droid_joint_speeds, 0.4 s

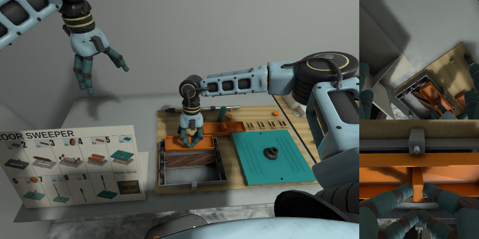R joints 93 38 -112 98 -71 77 -25, 399 -138 102, -34 7 -94, -20 -98 0, 6, tips 19 -12 130, 19 10 131, -19 4 130, -19 -6 130. L joints 105 18 -87 62 -80 103 -4, 558 98 340, 0 0 -100, 64 -77 0, 112, tips 19 66 131, 19 -66 131, -19 -66 131, -19 66 131. Torso joints 728. Base. Camera 127 -20 621, 59 -16 -79, -26 -97 0

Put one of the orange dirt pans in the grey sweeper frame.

[-0.01, 0.00, 0.00, 0.00, 0.00, 0.00, 0.00, 1.00, 0.000, 0.000, 0.000, 0.000, 0.000, 0.000, 0.000, 0.000, 0.000, 0.000, 0.000, 0.000, 0.00, 0.00, 0.00, 0.00, 0.00, 0.00, 0.00, 0.00, 0.000, 0.000, 0.000, 0.000, 0.000, 0.000, 0.000, 0.000, 0.000, 0.000, 0.000, 0.000, 0.000, 0.000, 0.000, 0.000]
